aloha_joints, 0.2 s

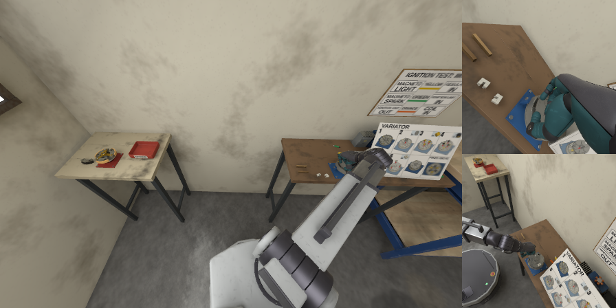R joints 59 90 87 26 -61 -66, 443 -523 77, -3 -21 -98, 100 -7 -2, 13, tips 17 25 104, 17 70 105, 7 36 87, -9 31 78, -18 32 70. Torso joints 643. Base. Camera 30 158 760, 65 -9 -75, -14 -99 0
[1.036, 1.562, 0.087, 0.453, -1.072, -1.159, 0.14, 0.017, 0.025, 0.104, 0.017, 0.070, 0.105, 0.007, 0.036, 0.087, -0.009, 0.031, 0.078, -0.018, 0.032, 0.070, 0.643, 0.000, 0.000, 0.000]

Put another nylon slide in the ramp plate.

[1.017, 1.504, 0.056, 0.513, -1.053, -1.259, 0.14, 0.017, 0.025, 0.104, 0.017, 0.070, 0.105, 0.007, 0.036, 0.087, -0.009, 0.031, 0.078, -0.018, 0.032, 0.071, 0.643, 0.000, 0.000, 0.000]
